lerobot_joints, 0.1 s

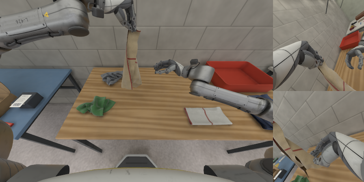R joints 36 69 -47 128 32 -19 117, 594 -122 293, 3 94 -34, 100 -2 3, 30, tips 15 27 134, 24 74 135, 6 74 135, -11 75 131. L joints 86 64 -56 128 58 -49 50, 606 20 502, 41 -34 -85, -54 66 -52, 0, tips 18 -49 134, 27 -54 136, 7 -52 137, -11 -51 131. Torso joints 725. Base. Head 0 49. Camera 134 0 621, 66 0 -75, 0 -100 0
{"right_j1.pos": 35.8, "right_j2.pos": 69.0, "right_j3.pos": -47.0, "right_j4.pos": 128.4, "right_j5.pos": 32.3, "right_j6.pos": -18.9, "right_j7.pos": 117.2, "right_grip.pos": 29, "right_thumb_x.pos": 14.8, "right_thumb_y.pos": 27.4, "right_thumb_z.pos": 134.0, "right_index_x.pos": 24.4, "right_index_y.pos": 73.6, "right_index_z.pos": 134.9, "right_middle_x.pos": 6.3, "right_middle_y.pos": 74.1, "right_middle_z.pos": 135.1, "right_ring_x.pos": -11.3, "right_ring_y.pos": 74.5, "right_ring_z.pos": 131.0, "left_j1.pos": 86.3, "left_j2.pos": 63.8, "left_j3.pos": -55.8, "left_j4.pos": 127.7, "left_j5.pos": 58.4, "left_j6.pos": -48.8, "left_j7.pos": 50.5, "left_grip.pos": 0, "left_thumb_x.pos": 18.2, "left_thumb_y.pos": -48.7, "left_thumb_z.pos": 134.1, "left_index_x.pos": 27.4, "left_index_y.pos": -54.2, "left_index_z.pos": 135.8, "left_middle_x.pos": 6.9, "left_middle_y.pos": -52.4, "left_middle_z.pos": 136.5, "left_ring_x.pos": -11.2, "left_ring_y.pos": -51.1, "left_ring_z.pos": 131.1, "t1.pos": 725.0, "forward.pos": 0.0, "left.pos": 0.0, "turn_left.pos": 0.0, "pan.pos": 0.1, "tilt.pos": 48.6}

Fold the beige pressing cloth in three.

{"right_j1.pos": 38.4, "right_j2.pos": 69.5, "right_j3.pos": -48.1, "right_j4.pos": 128.7, "right_j5.pos": 34.3, "right_j6.pos": -19.0, "right_j7.pos": 117.0, "right_grip.pos": 29, "right_thumb_x.pos": 14.5, "right_thumb_y.pos": 27.2, "right_thumb_z.pos": 134.0, "right_index_x.pos": 24.4, "right_index_y.pos": 73.6, "right_index_z.pos": 134.8, "right_middle_x.pos": 6.3, "right_middle_y.pos": 74.3, "right_middle_z.pos": 134.8, "right_ring_x.pos": -11.4, "right_ring_y.pos": 74.5, "right_ring_z.pos": 131.1, "left_j1.pos": 86.2, "left_j2.pos": 64.8, "left_j3.pos": -55.7, "left_j4.pos": 126.3, "left_j5.pos": 64.2, "left_j6.pos": -44.2, "left_j7.pos": 43.9, "left_grip.pos": 0, "left_thumb_x.pos": 19.3, "left_thumb_y.pos": -63.9, "left_thumb_z.pos": 128.0, "left_index_x.pos": 22.7, "left_index_y.pos": -42.6, "left_index_z.pos": 131.6, "left_middle_x.pos": 6.2, "left_middle_y.pos": -45.9, "left_middle_z.pos": 133.0, "left_ring_x.pos": -11.2, "left_ring_y.pos": -51.5, "left_ring_z.pos": 130.8, "t1.pos": 725.0, "forward.pos": 0.1, "left.pos": 0.2, "turn_left.pos": 0.0, "pan.pos": 0.0, "tilt.pos": 48.6}
